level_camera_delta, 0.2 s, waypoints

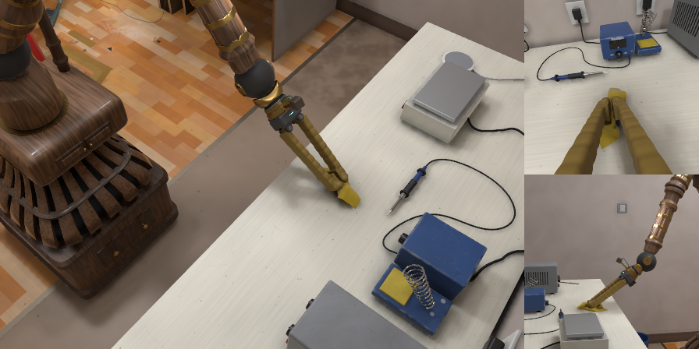R 189 949 672, 63 60 -49, -62 0 -79, 2. Camera 1778, 0 81 59, 100 -1 0

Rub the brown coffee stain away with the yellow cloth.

R495493499500500500498
